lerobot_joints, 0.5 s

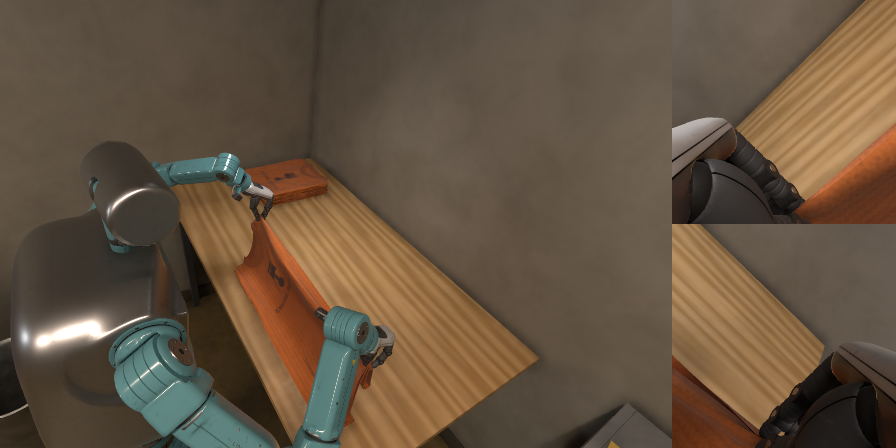R joints 41 43 -10 124 43 -105 30, 486 -307 1026, 0 0 -100, 100 0 0, 0, tips 17 35 125, 21 49 125, 3 47 125. L joints 59 66 -40 123 58 -85 46, 485 311 1026, -1 0 -100, -100 0 1, 0, tips 15 -33 125, 21 -48 125, 5 -49 126. Torso joints 301. Base. Camera 75 -666 1788, 48 65 -59, 84 -53 10
{"right_j1.pos": 41.2, "right_j2.pos": 42.6, "right_j3.pos": -9.6, "right_j4.pos": 123.5, "right_j5.pos": 43.2, "right_j6.pos": -105.1, "right_j7.pos": 29.5, "right_grip.pos": 0, "right_thumb_x.pos": 16.5, "right_thumb_y.pos": 34.7, "right_thumb_z.pos": 125.1, "right_index_x.pos": 21.0, "right_index_y.pos": 48.6, "right_index_z.pos": 125.1, "right_middle_x.pos": 3.0, "right_middle_y.pos": 46.7, "right_middle_z.pos": 124.6, "left_j1.pos": 58.9, "left_j2.pos": 65.8, "left_j3.pos": -39.7, "left_j4.pos": 123.2, "left_j5.pos": 57.6, "left_j6.pos": -85.0, "left_j7.pos": 46.3, "left_grip.pos": 1, "left_thumb_x.pos": 14.8, "left_thumb_y.pos": -33.1, "left_thumb_z.pos": 124.9, "left_index_x.pos": 20.9, "left_index_y.pos": -47.7, "left_index_z.pos": 124.8, "left_middle_x.pos": 4.7, "left_middle_y.pos": -49.4, "left_middle_z.pos": 126.0, "t1.pos": 301.2, "forward.pos": 0.0, "left.pos": 0.0, "turn_left.pos": 0.0}

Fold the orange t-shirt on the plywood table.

{"right_j1.pos": 43.5, "right_j2.pos": 53.3, "right_j3.pos": -11.2, "right_j4.pos": 130.9, "right_j5.pos": 54.7, "right_j6.pos": -105.0, "right_j7.pos": 39.4, "right_grip.pos": 0, "right_thumb_x.pos": 20.4, "right_thumb_y.pos": 75.4, "right_thumb_z.pos": 104.2, "right_index_x.pos": 18.1, "right_index_y.pos": 24.0, "right_index_z.pos": 111.8, "right_middle_x.pos": 5.5, "right_middle_y.pos": 36.0, "right_middle_z.pos": 118.4, "left_j1.pos": 59.9, "left_j2.pos": 71.2, "left_j3.pos": -36.1, "left_j4.pos": 130.6, "left_j5.pos": 63.9, "left_j6.pos": -88.0, "left_j7.pos": 49.6, "left_grip.pos": 0, "left_thumb_x.pos": 19.6, "left_thumb_y.pos": -72.7, "left_thumb_z.pos": 105.1, "left_index_x.pos": 18.0, "left_index_y.pos": -23.2, "left_index_z.pos": 111.0, "left_middle_x.pos": 5.1, "left_middle_y.pos": -35.0, "left_middle_z.pos": 117.8, "t1.pos": 302.2, "forward.pos": 0.0, "left.pos": 0.2, "turn_left.pos": 0.0}
